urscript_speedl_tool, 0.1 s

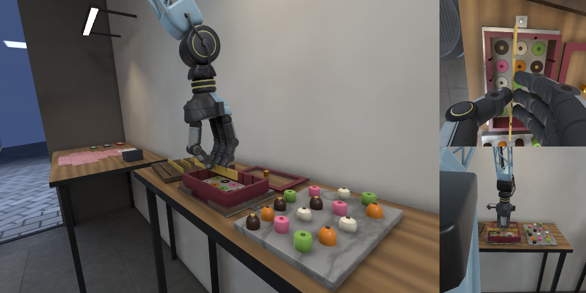R -26 140 555, 5 100 5, 81 -7 58, 0, tips 0 -12 175, 30 10 178, 0 10 178, -30 10 178. Camera 232, -1 18 98, 100 6 0

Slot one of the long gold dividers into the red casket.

speedl(in_tool([-0.021, 0.007, 0.000, 0.00, 0.00, 0.00]), a=5)
rq_move(255)
set_thumb([0.000, 0.000, 0.000])
set_index([0.000, 0.000, 0.000])
set_middle([0.000, 0.000, 0.000])
set_ring([0.000, 0.000, 0.000])
